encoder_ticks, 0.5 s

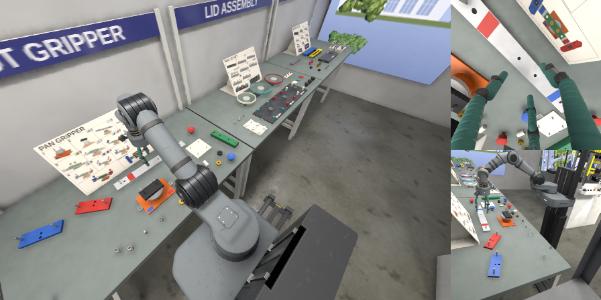R joints -1 2 52 77 -16 59 73, 668 -6 71, 0 0 -100, 100 0 0, 84. Torso joints 813. Base. Camera -7 113 793, 44 -46 -77, -73 -69 0
2035,2072,2643,2929,1867,2714,2882,84,813,0,0,2048

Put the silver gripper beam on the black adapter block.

2026,2071,2659,2931,1873,2693,2898,84,813,0,0,2048
